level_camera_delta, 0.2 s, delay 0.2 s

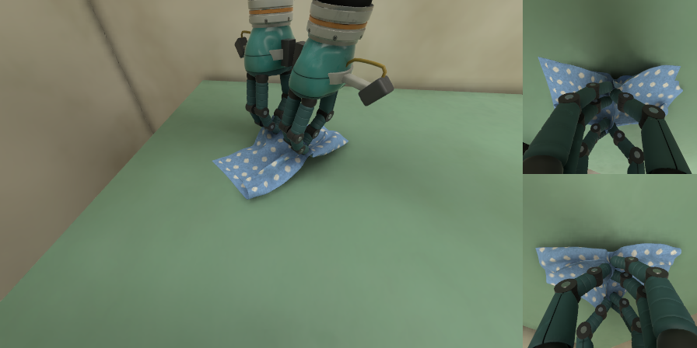R 70 189 261, -5 100 7, -77 0 -64, 0, tips 0 -7 144, 12 9 144, -12 5 147. L 22 189 319, 6 100 -7, 78 0 63, 0, tips 0 9 146, 12 -4 146, -12 -3 147. Base. Head 7 46. Camera 243, 0 72 70, 100 0 0

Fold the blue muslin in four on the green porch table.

R500488499500500500500t500513493i500495498m500486493 L499488501500500500500t500483491i500511495m500514493 B500500500
